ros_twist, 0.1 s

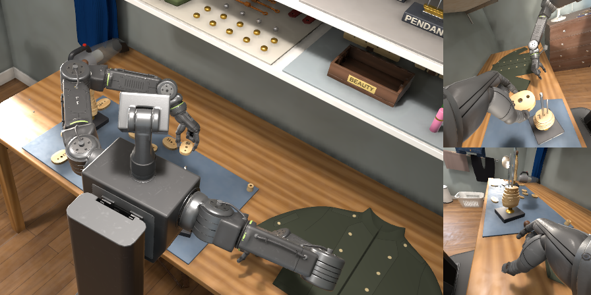R 275 -227 109, -40 34 -85, 65 76 0, 39, tips 12 4 105, 13 75 106, 6 36 62, -8 34 55, -18 33 50. L 398 60 341, -38 -12 -92, -29 96 0, 23, tips 13 -15 104, 12 -63 105, 5 -38 53, -9 -36 47, -18 -35 43. Base. Camera -734 -536 1596, 66 28 -70, 48 -87 11

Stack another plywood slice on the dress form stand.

right_twist: {linear: {x: 0.000, y: 0.000, z: 0.000}, angular: {x: 0.00, y: 0.00, z: 0.00}}
right_gripper: {position: 0.039}
right_thumb: {thumb_x: 0.000, thumb_y: 0.000, thumb_z: 0.000}
right_index: {index_x: 0.000, index_y: 0.000, index_z: 0.000}
right_middle: {middle_x: 0.000, middle_y: 0.000, middle_z: 0.000}
right_ring: {ring_x: 0.000, ring_y: 0.000, ring_z: 0.000}
right_little: {little_x: 0.000, little_y: 0.000, little_z: 0.000}
left_twist: {linear: {x: -0.002, y: 0.002, z: -0.009}, angular: {x: 0.00, y: 0.00, z: 0.00}}
left_gripper: {position: 0.009}
left_thumb: {thumb_x: -0.010, thumb_y: 0.060, thumb_z: 0.020}
left_index: {index_x: -0.006, index_y: -0.060, index_z: 0.020}
left_middle: {middle_x: 0.000, middle_y: 0.000, middle_z: 0.000}
left_ring: {ring_x: 0.000, ring_y: 0.000, ring_z: 0.000}
left_little: {little_x: 0.000, little_y: 0.000, little_z: 0.000}
cmd_vel: {linear: {x: 0.000, y: 0.000}, angular: {z: 0.00}}
